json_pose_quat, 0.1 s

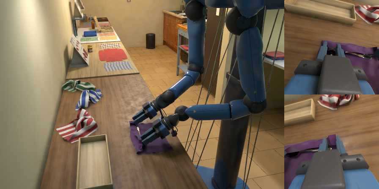R 458 -64 850, 84 -1 -54, -1 -100 0, 30. L 451 132 854, 84 -1 -54, -1 -100 0, 30. Base. Camera 647 1065 1540, -18 -89 -42, -98 21 -2
{"right": {"position": [0.458, -0.064, 0.850], "rotation": [0.002, 0.878, -0.006, 0.479], "gripper": 0.030}, "left": {"position": [0.451, 0.132, 0.854], "rotation": [0.002, 0.879, -0.003, 0.477], "gripper": 0.030}, "base": [0.000, 0.000, 0.000]}

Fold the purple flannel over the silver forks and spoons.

{"right": {"position": [0.454, -0.064, 0.850], "rotation": [0.002, 0.878, -0.006, 0.478]}, "left": {"position": [0.446, 0.132, 0.852], "rotation": [0.001, 0.879, -0.003, 0.477]}}
